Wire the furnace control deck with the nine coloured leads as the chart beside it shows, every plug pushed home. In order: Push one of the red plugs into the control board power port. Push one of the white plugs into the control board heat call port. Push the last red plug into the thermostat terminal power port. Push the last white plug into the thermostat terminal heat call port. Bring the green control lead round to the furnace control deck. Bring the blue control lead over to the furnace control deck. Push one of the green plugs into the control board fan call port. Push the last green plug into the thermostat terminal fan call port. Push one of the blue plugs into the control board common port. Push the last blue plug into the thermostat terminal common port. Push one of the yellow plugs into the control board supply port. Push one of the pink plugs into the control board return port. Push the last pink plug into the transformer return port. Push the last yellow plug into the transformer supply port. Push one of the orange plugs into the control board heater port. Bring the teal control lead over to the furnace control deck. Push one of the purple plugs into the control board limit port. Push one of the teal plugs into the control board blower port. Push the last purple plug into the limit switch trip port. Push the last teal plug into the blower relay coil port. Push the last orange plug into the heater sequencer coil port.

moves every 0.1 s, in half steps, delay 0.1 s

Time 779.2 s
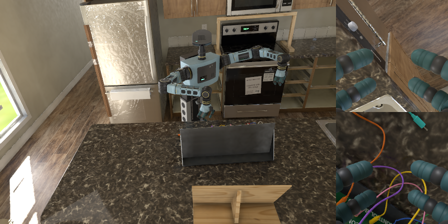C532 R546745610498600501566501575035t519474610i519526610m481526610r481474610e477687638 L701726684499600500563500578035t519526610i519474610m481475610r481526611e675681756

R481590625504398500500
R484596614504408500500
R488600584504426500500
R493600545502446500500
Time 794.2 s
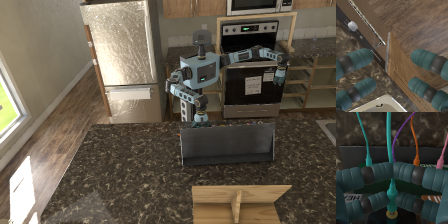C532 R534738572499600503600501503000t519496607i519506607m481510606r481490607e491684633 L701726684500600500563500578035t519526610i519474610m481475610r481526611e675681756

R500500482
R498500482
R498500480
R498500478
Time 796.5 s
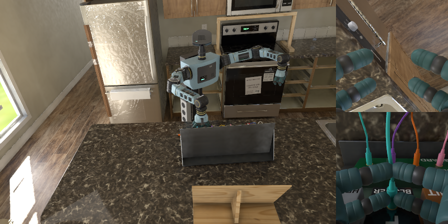C532 R534738569499600502600501502000t519493606i519507607m481510606r481490606e493684633 L701726684499600500563500578035t519526610i519474610m481475610r481526611e675681756

Rt500487502i500514502
Rt500496501i500506501m500506502r500494502
Rr500499500
hold
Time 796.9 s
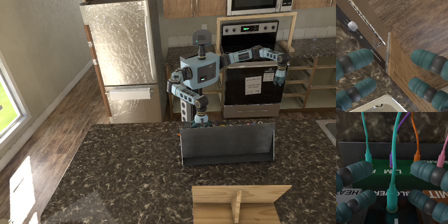C532 R534739569499600503600501503035t519474610i519526610m481526610r481474610e493685633 L701726684499600500563500578035t519526610i519474610m481475610r481526611e675681756

Rm500500499
R500494504m500499500
R499486510
R498472520
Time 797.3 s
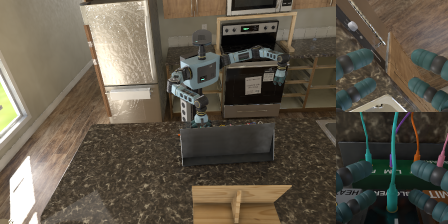C532 R534738570499600503600501503036t519474610i519526610m481526610r481474610e493685633 L701726684499600500563500578035t519526610i519474610m481475610r481526611e675681756

R494456537500496500500
R487446552500486498500
R472448559498468498500
R454462559496446498500
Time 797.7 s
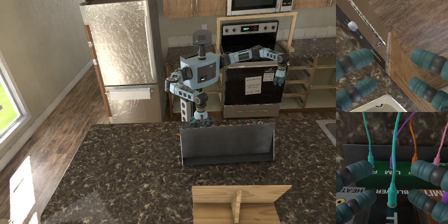C532 R534733574499600503600501505036t519474611i519526610m481526611r481474610e488682634 L701726684499600500563500578035t519526610i519474610m481475610r481526611e675681756

R437486549496422498500
R423506536496402496500
R416520525495390494500
R415526519495384494500
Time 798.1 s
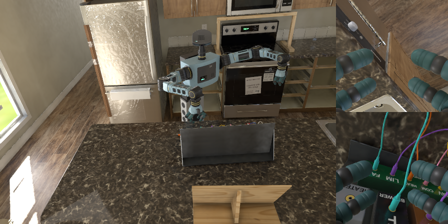C532 R526729582500600499591500541036t519474611i519526610m481525611r481474610e475683640 L701726684499600500563500578035t519526610i519474610m481475610r481526611e675681756

R415528517495384492500
R419528514497382492500
R421528514497382492500
R425528512499382492500
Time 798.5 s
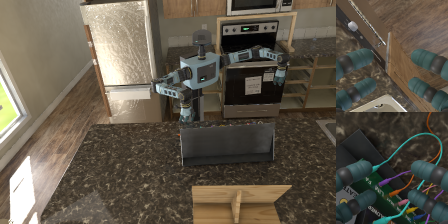C532 R512733584505600498548499587036t519474611i519526610m481525611r481474610e464688646 L701726684499600500563500578035t519526610i519474610m481475610r481526611e675681756

R427528512499382492500
R431528511501382492500
R433526513501382492500
R435528515503382492500
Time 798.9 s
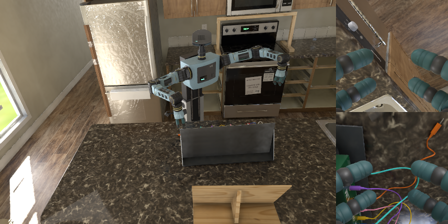C532 R501738586510599503485498599036t519474611i519526610m481525611r481474610e458692651 L701726684499600500563500578035t519526610i519474610m481475610r481526611e675681756

R439526514505382493500
R444528518505382493500
R450528521506382495500
R462532526504382498500
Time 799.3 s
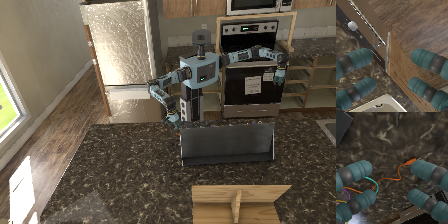C532 R491743588509599512428498569036t519474611i519526610m481525611r481474610e457693652 L701726684500600500563500578035t519526610i519474610m481475610r481526611e675681756

R483534532500382500500
R506538538494382501500
R531544545488382499500
R548548553485382495500
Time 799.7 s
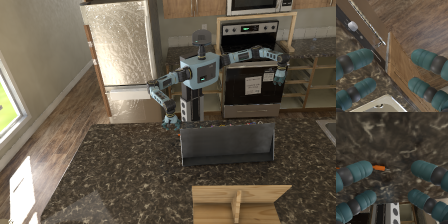C532 R487748592500599516401498511036t519474611i519526610m481525611r481474610e456695654 L701726684500600500563500578035t519526610i519474610m481475610r481526611e675681756

R558550558483384492500
R561550562485384489500
R559554564487388487500e477514532
R554558561490396485500e481516528 Le502504496
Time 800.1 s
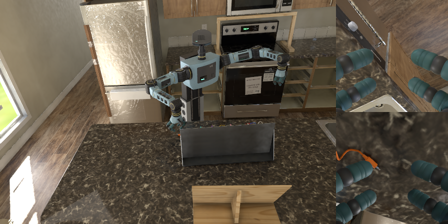C532 R495756600495600506414499448036t519474611i519526610m481525611r481474610e452696659 L701726684499600500563500578035t519526610i519474610m481475610r481526611e675681756

R546564554492412485500
R536566540495432486500
R523562528497458490500
R512550517499476494500
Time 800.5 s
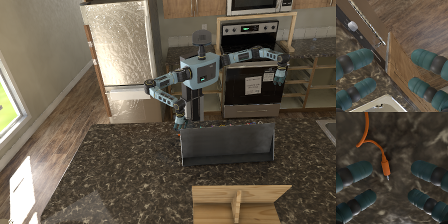C532 R503766609501600499451500413036t519474611i519526610m481525611r481474610e449698663 L701726684500600500563500578035t519526610i519474610m481475610r481526611e675681755

R505530510
hold
hold
hold
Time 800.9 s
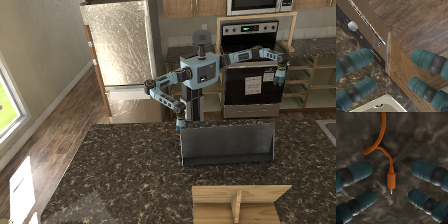C532 R504773610503600500461501408036t519474611i519526610m481525611r481474610e449699663 L701726684500600500563500578035t519526610i519474610m481475610r481526611e675681755

hold
R498520504498492500500t500504499i500496499m500497499r500504500
R499540506498482500500r500504500
R499552506498476502500r500504500
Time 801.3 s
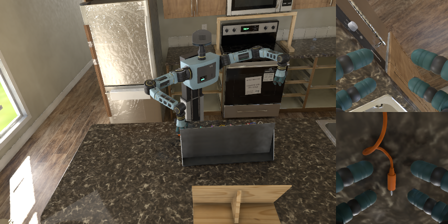C532 R504774611504600499463501407033t519475610i519525610m481524610r481476610e449699663 L701726684500600500563500578035t519526610i519474610m481475610r481526611e675681756

R499552506498478500500t500506499i500494499m500495499r500506499
R499544506498484500500m500494499r500506499
R498534504t500505500i500495500
Rt500505500i500495500m500495500r500505500
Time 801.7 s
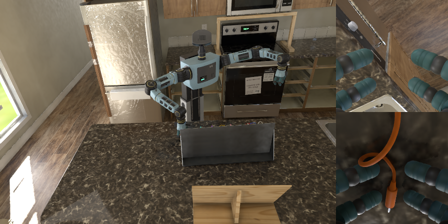C532 R504783611503600499474500404021t519482609i519519609m481519609r481482609e450699661 L701726684500600500563500578035t519526610i519474610m481475610r481526611e675681756

R498512504t500505500i500495500m500496501r500504501
Rt500505500i500495500m500496501r500504501
Rt500505500i500495500m500496501r500503501
Rt500504501i500495501m500497502r500503502
